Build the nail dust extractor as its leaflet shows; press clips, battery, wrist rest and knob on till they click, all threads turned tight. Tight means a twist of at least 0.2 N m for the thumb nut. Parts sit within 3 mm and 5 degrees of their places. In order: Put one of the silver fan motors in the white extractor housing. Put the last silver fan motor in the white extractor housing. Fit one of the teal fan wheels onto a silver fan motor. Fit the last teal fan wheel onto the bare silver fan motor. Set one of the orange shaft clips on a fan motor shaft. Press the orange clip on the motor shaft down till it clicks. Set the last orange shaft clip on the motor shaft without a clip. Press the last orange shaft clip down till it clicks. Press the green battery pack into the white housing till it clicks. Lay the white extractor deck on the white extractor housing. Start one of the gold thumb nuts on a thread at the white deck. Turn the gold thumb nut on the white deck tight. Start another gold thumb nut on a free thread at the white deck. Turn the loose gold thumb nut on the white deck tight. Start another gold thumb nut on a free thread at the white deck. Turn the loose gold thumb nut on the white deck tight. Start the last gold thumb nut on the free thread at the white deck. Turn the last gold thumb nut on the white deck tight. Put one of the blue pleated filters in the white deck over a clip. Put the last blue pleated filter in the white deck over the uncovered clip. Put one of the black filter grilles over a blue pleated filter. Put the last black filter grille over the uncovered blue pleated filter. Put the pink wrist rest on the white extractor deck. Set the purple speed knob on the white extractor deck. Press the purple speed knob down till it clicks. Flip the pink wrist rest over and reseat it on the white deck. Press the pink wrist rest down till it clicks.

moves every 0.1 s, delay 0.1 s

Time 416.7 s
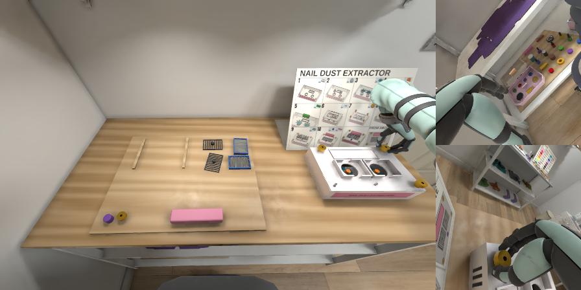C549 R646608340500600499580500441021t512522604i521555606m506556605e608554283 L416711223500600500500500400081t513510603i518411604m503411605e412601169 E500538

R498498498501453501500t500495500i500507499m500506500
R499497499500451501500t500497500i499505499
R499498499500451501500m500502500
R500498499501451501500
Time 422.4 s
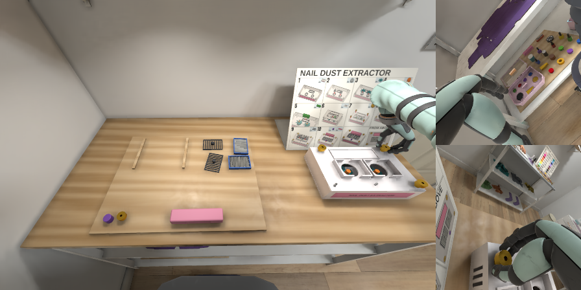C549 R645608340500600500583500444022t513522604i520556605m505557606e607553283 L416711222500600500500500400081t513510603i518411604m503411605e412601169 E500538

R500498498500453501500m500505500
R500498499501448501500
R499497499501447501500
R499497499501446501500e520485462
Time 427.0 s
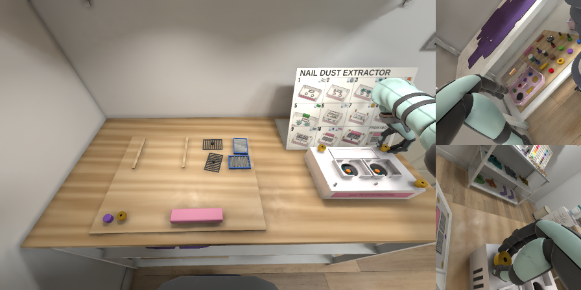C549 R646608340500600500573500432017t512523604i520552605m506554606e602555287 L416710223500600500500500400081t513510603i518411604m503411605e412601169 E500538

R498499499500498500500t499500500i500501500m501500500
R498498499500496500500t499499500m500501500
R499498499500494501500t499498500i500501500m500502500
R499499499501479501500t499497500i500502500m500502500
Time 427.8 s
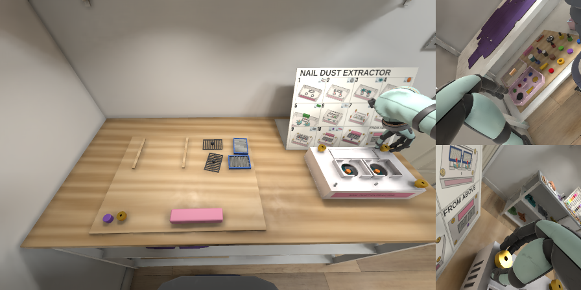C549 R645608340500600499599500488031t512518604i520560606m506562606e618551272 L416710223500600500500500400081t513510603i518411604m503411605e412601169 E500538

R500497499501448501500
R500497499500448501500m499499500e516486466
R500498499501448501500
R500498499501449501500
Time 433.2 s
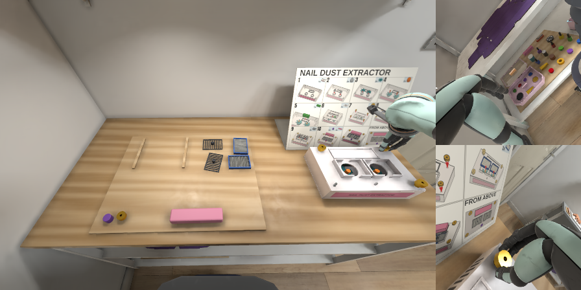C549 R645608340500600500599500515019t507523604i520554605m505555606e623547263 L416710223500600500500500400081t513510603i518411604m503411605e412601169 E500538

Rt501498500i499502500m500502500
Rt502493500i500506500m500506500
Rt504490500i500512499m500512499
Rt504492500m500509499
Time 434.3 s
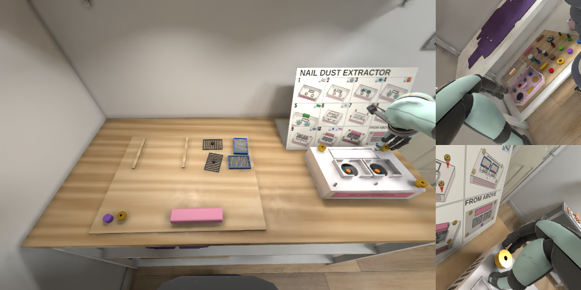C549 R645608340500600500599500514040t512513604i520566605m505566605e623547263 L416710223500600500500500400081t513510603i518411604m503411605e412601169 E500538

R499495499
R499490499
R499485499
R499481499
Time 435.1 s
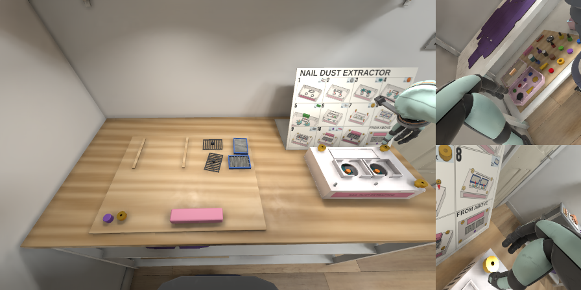C549 R645600340500600500599500514040t512513604i520566605m505566605e624544262 L416710223500600500500500400081t513510603i518411604m503411605e412601169 E500538

R489495498499497500500t501501500i500499500m500499500
R477493497499493500500t501504500
R464494497500489500500t501514499i500494500m500494499
R455497496500487500500t500503500i500499500m500499500
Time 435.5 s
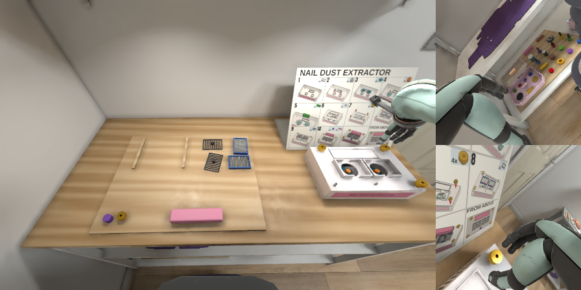C549 R639599340500600499598500522037t513515604i520565605m505565605e624543261 L416710223500600500500500400081t513510603i518411604m503411605e412601169 E500538

R450499495500486500500t501513497i499492499m500493498
R448501495500485501500t500494501i500501500m500501501
R447502496500484501500
R447502496500484501500
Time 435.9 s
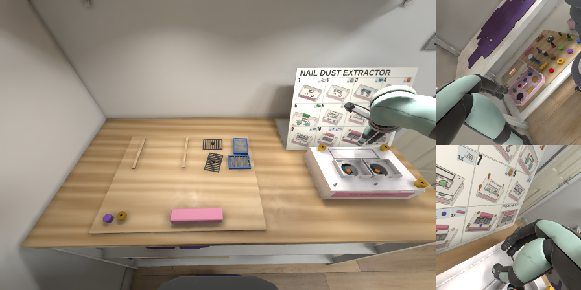C549 R617599338500600500591500542026t513522604i520560605m505561605e625542260 L416710223500600500500500400081t513510603i518411604m503411605e412601169 E500538

R447502496500484501500
R447502495500484501500
R447502495500485500500
R448501496500485500500e489504518
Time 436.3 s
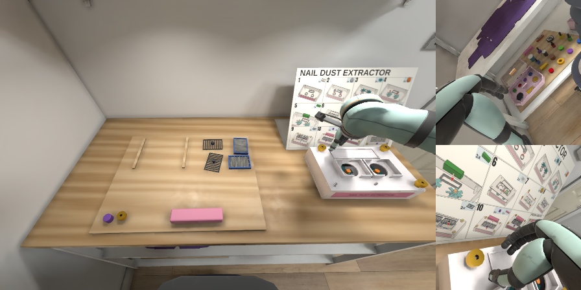C549 R594601337500600500578500563035t513515605i520563605m505563605e623544264 L416710223500600500500500400081t513510603i518411604m503411605e412601169 E500538

R448502496499484501500
R448502495499484501500
R448502495500485501500
R448502495500485501500
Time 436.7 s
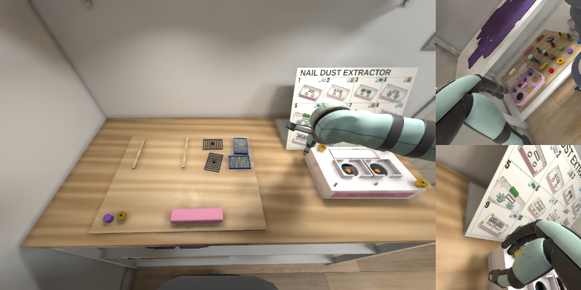C549 R571602335500600499561501580035t513515605i520563605m505563606e618547272 L416710223500600500500500400081t513510603i518411604m503411605e412601169 E500538

R448502495500484500500
R448501495500484500500
R448502493500484501500
R449502492500485501500
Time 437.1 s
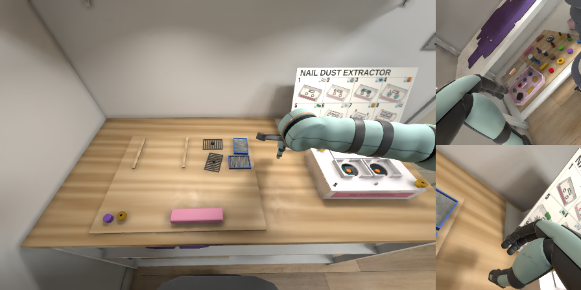C549 R548604333501600499540501592035t513515605i520563605m505563606e609551282 L416710223500600500500500400081t513510603i518411604m503411605e412601169 E500538

R449502490500485500500
R449502488500484500500
R450502486500484501500
R451502484500485501500
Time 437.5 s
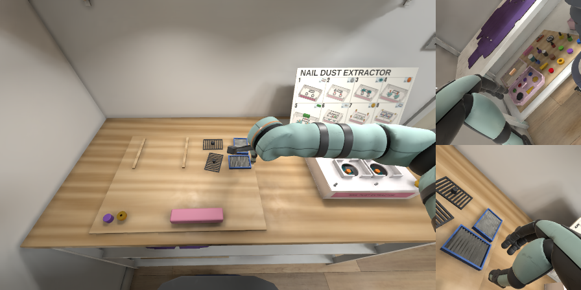C549 R525605329501600499517501599035t513515605i520563605m505563606e596555291 L416710222500600500500500400081t513510603i518411604m503411605e412601169 E500538

R452502482501485501500
R452502481500484501500
R453502480500484501500
R453502478500484501500
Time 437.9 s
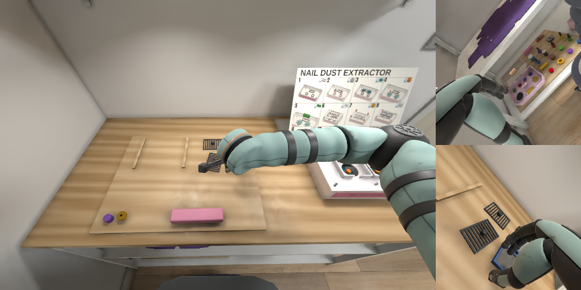C549 R504607322501600499493501600035t513515605i520563605m505563606e582559297 L416710222500600500500500400081t513510603i518411604m503411605e412601169 E500538

R453502477500485500500
R454501477500485500500
R454501478500484501500
R454502478500484501500
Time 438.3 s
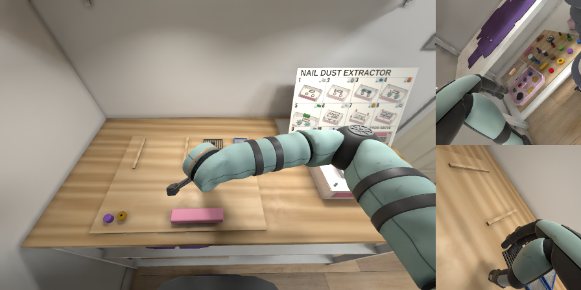C549 R483608312501600499470501595035t513515605i520563605m505563606e566562300 L416710223500600500500500400081t513510603i518411604m503411605e413601169 E500538

R454502477500484501500
R454502477500484501500
R454502478500485501500
R454502478500485501500
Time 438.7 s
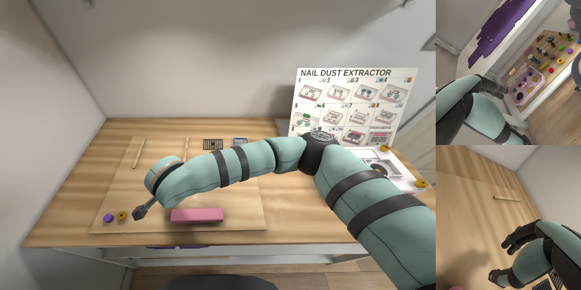C549 R462610302501600500448501586035t513515605i520563605m505563606e549565299 L416710223500600500500500400081t513510603i518411604m503411605e413601169 E500538

R454502478500484501500
R455501479501485501500
R459501480500486501500e467497488
R464501482500488501500e471486491
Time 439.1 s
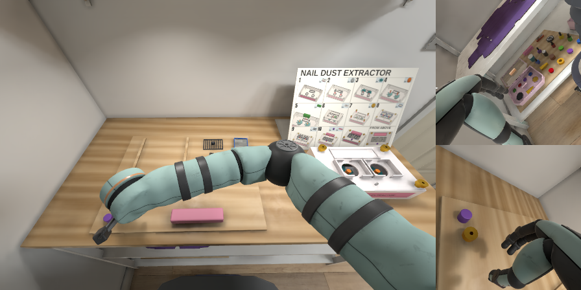C549 R442611293502600500430501572035t513515605i520563605m505563606e532567295 L417710223500600500500500400081t513510603i518411604m503411605e413601169 E500538

R473500487500490502500e477482493
R481499491500493502500e484484495
R491499495500497501500e491491497
R498499498
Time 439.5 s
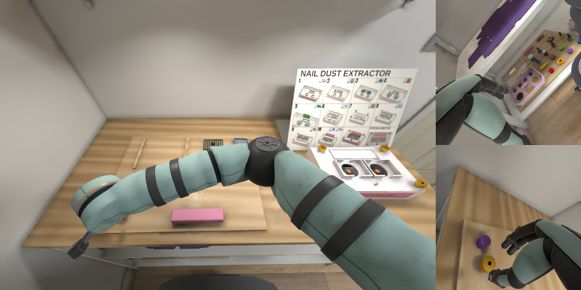C549 R430612288501600500421501562035t513515605i520563605m505563606e522561292 L417711223500600500500500400081t513510603i518411604m503411605e413601169 E500538

hold
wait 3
R502498499
hold
R502498499
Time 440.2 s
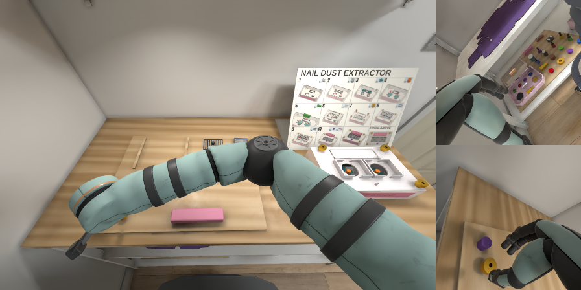C549 R430612288500600500421500562035t513515605i520563605m505563606e521560291 L417710223500600500500500400081t513510603i518411604m503411605e413601169 E500538

hold
hold
R501503499e499499500
R501507499e498498499
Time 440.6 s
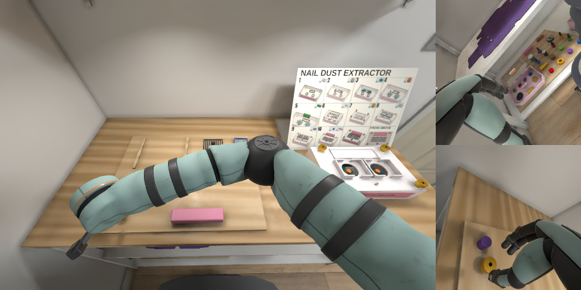C549 R430612288500600500421500562035t513515605i520563605m505563606e521560291 L417710223500600500500500400081t513510603i518411604m503411605e413601169 E500538

R501510499e498498499
R501511499e498498499
R501510499e497499499
R501508499500499500500e497498499
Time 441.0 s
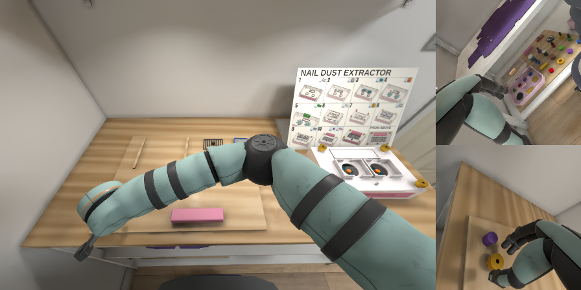C549 R430617288500600500421500562035t513515605i520563605m505563606e520559291 L417710223500600500500500400081t513510603i518411604m503411605e413601169 E500538

R501506499e497496499
R501504499e497495498
hold
hold
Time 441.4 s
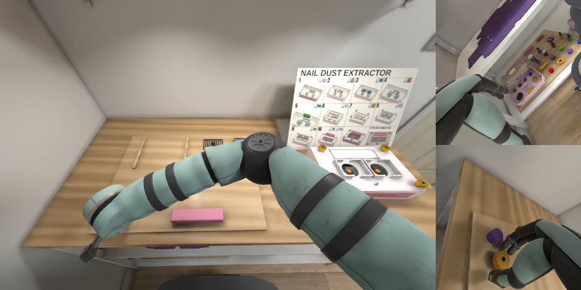C548 R430621288501600500421500561035t513515605i520563605m505563606e519558291 L417711223500600500500500400081t513510603i518411604m503411605e413601169 E500538

R501499500
R501499500
Rt500504500i500498500m500497500
Rt500506500i500496500m500495500
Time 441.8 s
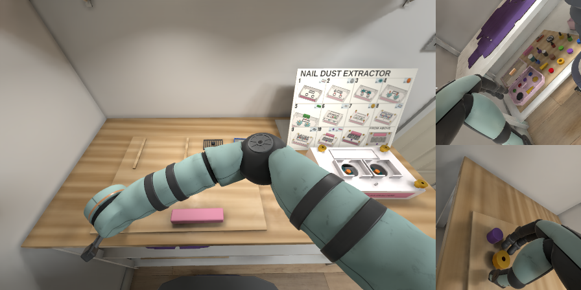C548 R430621288501600500421501561035t513515605i520563605m505563606e519558291 L417711223500600500500500400081t513510603i518411604m503411605e413601169 E500538

Rt500506500m500495500
Rt500505500i500496501m500494500
Rt500505500i500496501m500494500
Rt500505500i500495500m500494500
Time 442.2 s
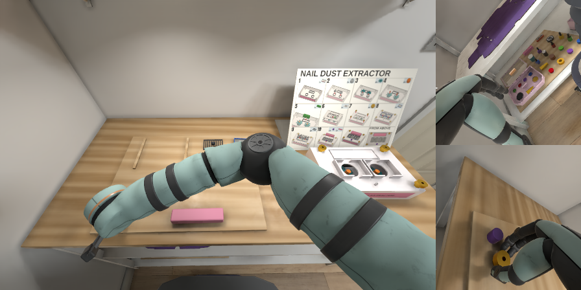C548 R430621288501600500421501561023t513522605i520559606m505556606e519558291 L417711223500600500500500400081t513510603i518411604m503411605e413601169 E500538

Rt499502500i500493500m500499500
Rt499499499i500493499
Rt500506498i500497499m500496498
Rt502514496i499496498m500493497
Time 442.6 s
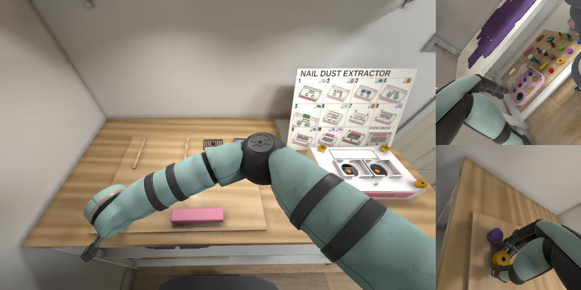C548 R430621288501600500421501561020t512521605i520553606m505554606e519558291 L417711223500600500500500400081t513510603i518411604m503411605e413601169 E500538

R502497499m500494498
R506490501t502515496i499494498m500494498
R513483505i499493498m500493498
R525482510500496500500t501514496m500493497
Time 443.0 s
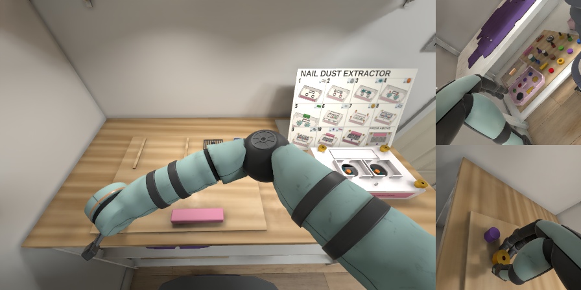C548 R432619289501600500421501561017t513524604i520555605m505553605e521557292 L417711223500600500500500400081t513510603i518411604m503411605e413601169 E500538

R537483516500492500500t501515496i499492498m500492497
R545487519500490500500t501517494i498491497
R548490520500489500500t502519494i498490497m499491496
R549492521500489500500e554490512
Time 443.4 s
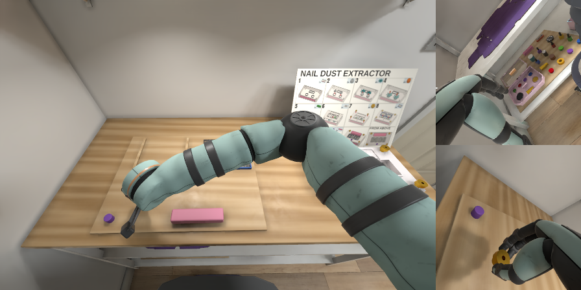C548 R448613296500600500414500551016t513525604i520554605m506553605e537552299 L417711223500600500500500400081t513510603i518411604m503411605e413601169 E500538

R550492521500489500500
R550493521500488499500
R549493521500488499500
R549493521499489500500
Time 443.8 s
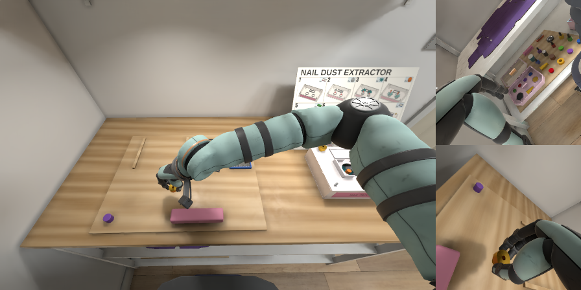C549 R469610305500600501407500536016t514525604i520555605m505552605e560548302 L416710222500600500500500400081t513510603i518411604m503411605e413600168 E500538

R550493521500489500500
R550493521500488499500
R550493521500488499500
R550492519500489500500
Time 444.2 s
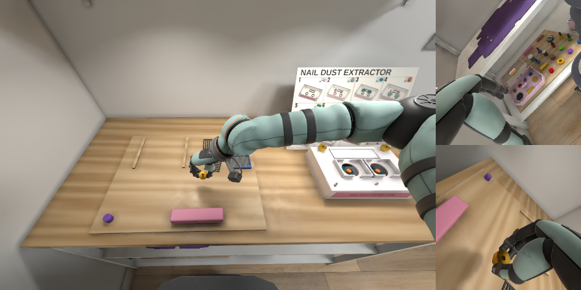C549 R491607314500600501402500519016t514525604i520555605m505552605e581544298 L416710222500600500500500400081t513510603i518411604m503411605e412600168 E500538

R552492515500489500500
R553492511500489500500
R553493507500488500500
R553493502500488499500
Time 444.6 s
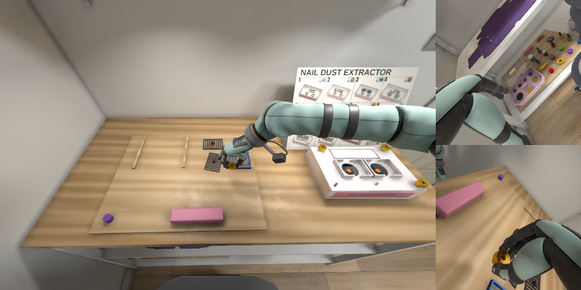C549 R513604320500600501400500502016t514525604i520555605m505552605e598546290 L416710222500600500500500400081t513510603i518411604m503411605e412600168 E500538

R553493498499489499500
R553493494499489499500t500519494
R553493490500488500500
R553493488500488500500e523492473
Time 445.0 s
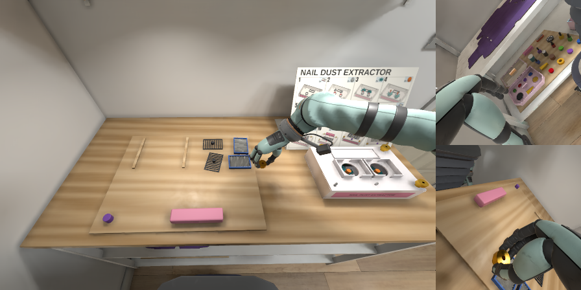C549 R536602319500600501401500485016t513525604i520554605m505553605e611546279 L416710222500600500500500400081t513510603i518411604m503411605e412600168 E500538

R552493486500488499500e520490474
R551493485500488499500e518490474
R551494485499488499500
R552493486499489499500
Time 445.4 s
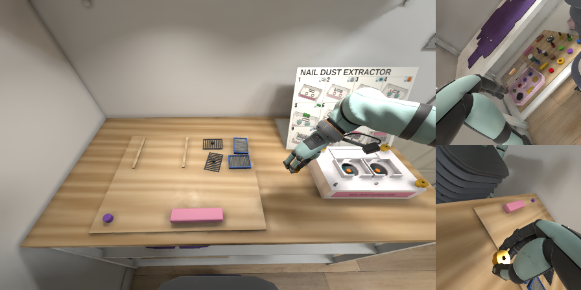C549 R559599313500600501405500468016t513525604i520554605m505553605e621542267 L416710222500600500500500400081t513510603i518411604m503411605e412600169 E500538

R551494486499489500500
R546496487500490500500
R539498489500491499500e507501484 Le500499500
R529501491499494499500e505507489
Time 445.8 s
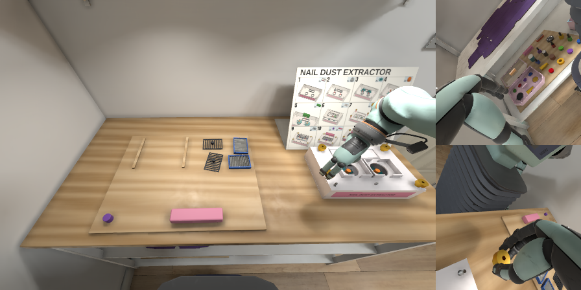C549 R580597308499600501411500454016t513525604i520554605m505553605e626539257 L416710223500600500500500400081t513510603i518411604m503411605e412600169 E500538

R520504494499497499500e504509492
R510503497
hold
hold
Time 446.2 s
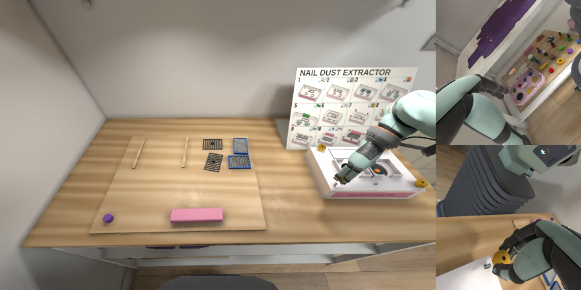C549 R587599306500600500413500450016t513525604i520554605m505553605e628542253 L416710223500600500500500400081t513510603i518411604m503411605e412601169 E500538

hold
hold
hold
R498498499
hold
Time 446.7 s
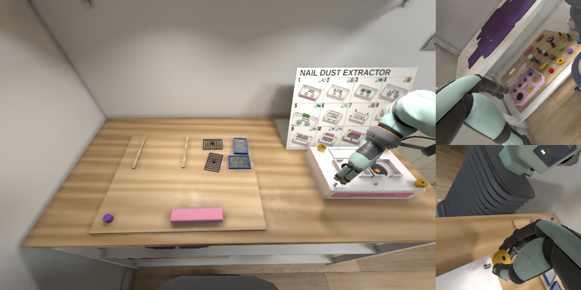C549 R587599306500600500413500450016t513525604i520554605m505553605e628542253 L416710223500600500500500400081t513510603i518411604m503411605e412601169 E500538

hold
hold
R499500499
R500502499
R500504500
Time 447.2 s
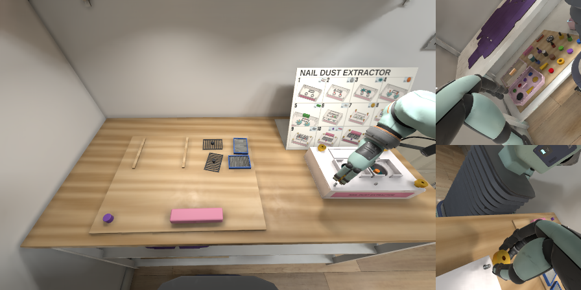C549 R587600306500600500413500450016t513525604i520554605m505553605e628542253 L416710223500600500500500400081t513510603i518411604m503411605e412601169 E500538

R500504500
R500504500
R499504500
R499503500
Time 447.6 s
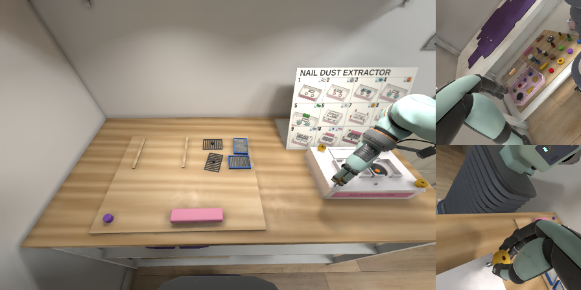C549 R587602306500600500413500450016t513525604i520554605m505553605e628543254 L416710223500600500500500400081t513510603i518411604m503411605e412601169 E500538

R500502499
R500502499
R499502499
R499502499
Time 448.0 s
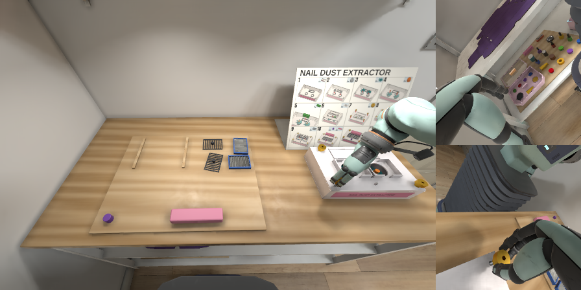C549 R587604306500600500413500450016t513525604i520554605m505553605e628544254 L416710223500600500500500400081t513510603i518411604m503411605e412601169 E500538

R499502499t502519494
R500503499
R500503499
hold
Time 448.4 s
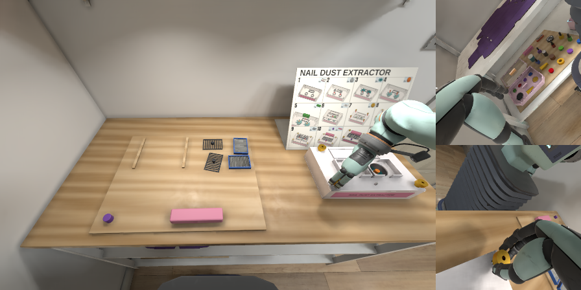C549 R587606306500600500413500450016t513525605i520554605m505553605e628545254 L416710223500600500500500400081t513510603i518411604m503411605e412601169 E500538

R499499499
R499499499
hold
hold
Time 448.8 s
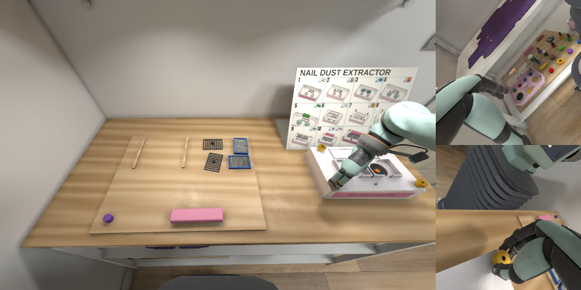C549 R587607306500600500413500450016t513525605i520554605m504553605e628545254 L416710223500600500500500400081t513510603i518411604m503411605e412601169 E500538

R500498499500522500500t502518494
R500498499500544500500t502517494i499491497m501493497
R500498498501551500500t501516495
R500498498501551500500t502515495
